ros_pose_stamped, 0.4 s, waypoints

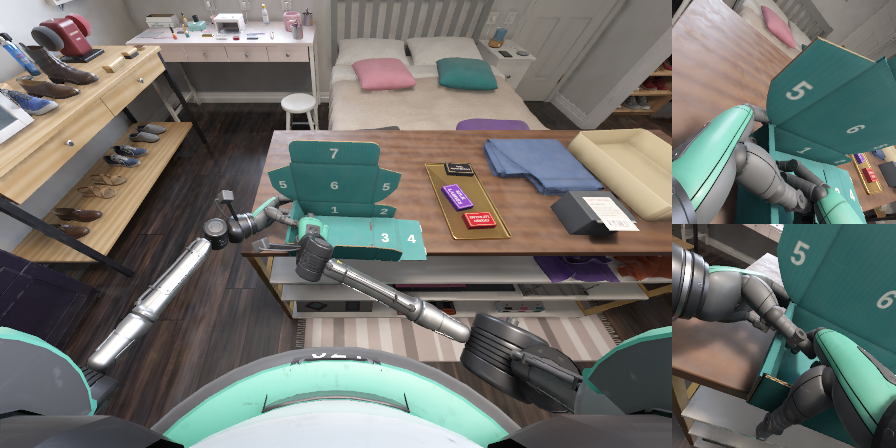R 419 93 837, 17 25 -95, 98 -8 16, 96, tips 15 -14 123, 21 107 124, 6 106 125, -10 40 66, -21 39 59. L 487 90 886, 0 -98 -21, -98 -5 19, 96, tips 15 13 123, 23 -97 126, 7 -107 125, -10 -40 66, -21 -39 60. Base. Head 0 52. Camera 96 0 1373, 58 0 -81, 0 -100 0
right_pose: {position: {x: 0.4191, y: 0.0933, z: 0.8372}, orientation: {x: -0.720, y: -0.678, z: -0.149, w: 0.032}}
right_gripper: {position: 0.0960}
right_thumb: {thumb_x: 0.0149, thumb_y: -0.0136, thumb_z: 0.1225}
right_index: {index_x: 0.0212, index_y: 0.1068, index_z: 0.1238}
right_middle: {middle_x: 0.0062, middle_y: 0.1060, middle_z: 0.1250}
right_ring: {ring_x: -0.0099, ring_y: 0.0401, ring_z: 0.0663}
right_little: {little_x: -0.0209, little_y: 0.0389, little_z: 0.0595}
left_pose: {position: {x: 0.4865, y: 0.0901, z: 0.8862}, orientation: {x: 0.604, y: -0.491, z: 0.399, w: 0.485}}
left_gripper: {position: 0.0960}
left_thumb: {thumb_x: 0.0147, thumb_y: 0.0128, thumb_z: 0.1226}
left_index: {index_x: 0.0228, index_y: -0.0973, index_z: 0.1263}
left_middle: {middle_x: 0.0065, middle_y: -0.1069, middle_z: 0.1253}
left_ring: {ring_x: -0.0098, ring_y: -0.0402, ring_z: 0.0659}
left_little: {little_x: -0.0214, little_y: -0.0387, little_z: 0.0599}
base: {forward: 0.0000, left: 0.0000, turn_left: 0.000}
head: {pan: -0.001, tilt: 0.900}

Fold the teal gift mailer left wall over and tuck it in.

right_pose: {position: {x: 0.4179, y: 0.1026, z: 0.8369}, orientation: {x: -0.706, y: -0.692, z: -0.145, w: 0.040}}
right_gripper: {position: 0.0887}
right_thumb: {thumb_x: 0.0147, thumb_y: -0.0106, thumb_z: 0.1235}
right_index: {index_x: 0.0354, index_y: 0.1000, index_z: 0.1258}
right_ring: {ring_x: -0.0092, ring_y: 0.0402, ring_z: 0.0659}
right_little: {little_x: -0.0206, little_y: 0.0389, little_z: 0.0595}
left_pose: {position: {x: 0.4835, y: 0.0812, z: 0.8870}, orientation: {x: 0.599, y: -0.492, z: 0.399, w: 0.490}}
left_thumb: {thumb_x: 0.0149, thumb_y: 0.0124, thumb_z: 0.1227}
left_index: {index_x: 0.0218, index_y: -0.0935, index_z: 0.1271}
left_middle: {middle_x: 0.0063, middle_y: -0.1067, middle_z: 0.1259}
left_ring: {ring_x: -0.0103, ring_y: -0.0399, ring_z: 0.0655}
left_little: {little_x: -0.0213, little_y: -0.0387, little_z: 0.0599}
base: {forward: -0.0001, left: 0.0001, turn_left: 0.000}
